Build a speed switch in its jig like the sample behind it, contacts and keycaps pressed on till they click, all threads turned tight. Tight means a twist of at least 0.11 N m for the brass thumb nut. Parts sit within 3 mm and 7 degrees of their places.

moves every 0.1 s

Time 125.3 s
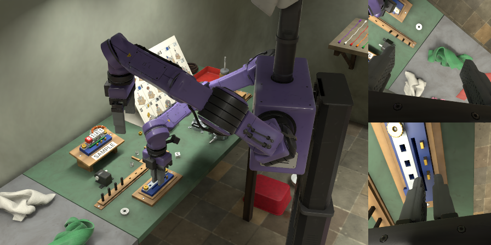C533 R472756554499600500582501442015e514709627 L454667516500600500484500401094e518624462

R504498503
R504499503
R503500502
hold
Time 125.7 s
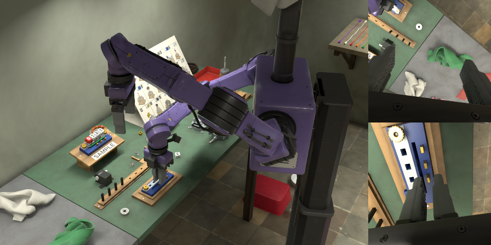C533 R473756555499600500582501442015e514709628 L454667516500600500484500401094e518624462

hold
R501500500500500499485
hold
hold
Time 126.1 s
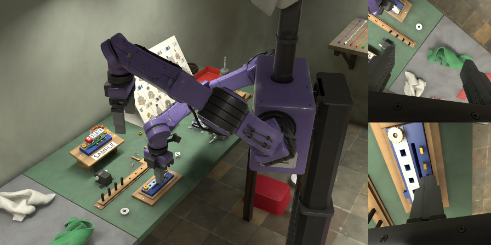C533 R473756555500600500582500442000e514709628 L454667516500600500484500401094e518624462

hold
R500500500
R500504500
R500508500
R500511500
R500512500
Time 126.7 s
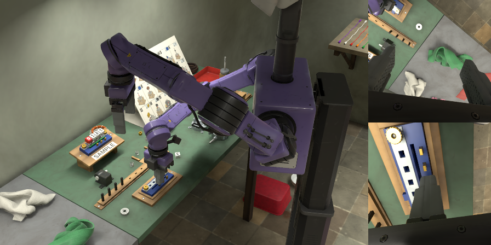C533 R473758555500600500582500442000e514710628 L454667516500600500484500401094e518624462

R500513500e505509498
R500514501e506510498
R500514500
hold
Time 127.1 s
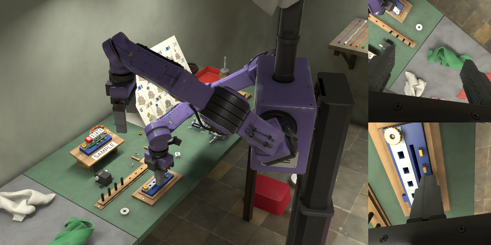C533 R473759555499600500582501442000e515712627 L455667516500600500484500401094e518624462

hold
R500502501
R501491502
R506489509
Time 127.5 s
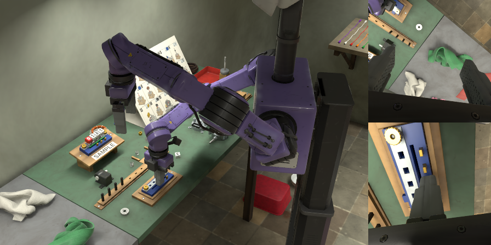C533 R473759555500600500582500442000e515712627 L455667516500600500484500401094e518624462

R511490516500500500500
R512499516
R508506510
R502511503
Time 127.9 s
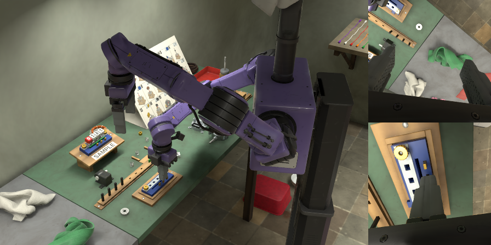C533 R476757559500600500582500442000e516712633 L455667516500600500484500401094e518624462

R499513500
R499513499
R500514500
hold
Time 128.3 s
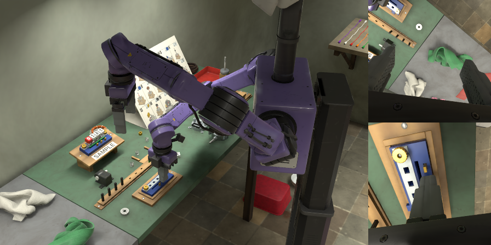C533 R476759559499600500582501442000e517713633 L455667516500600500484500401094e518624462

R500514500
hold
hold
hold
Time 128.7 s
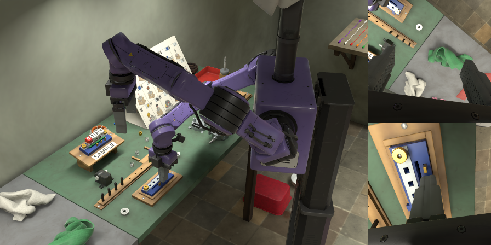C533 R476759559499600500582501442000e517713633 L455667516500600500484500401094e518624462

R500501500
R501491501
R506489508
R511490516
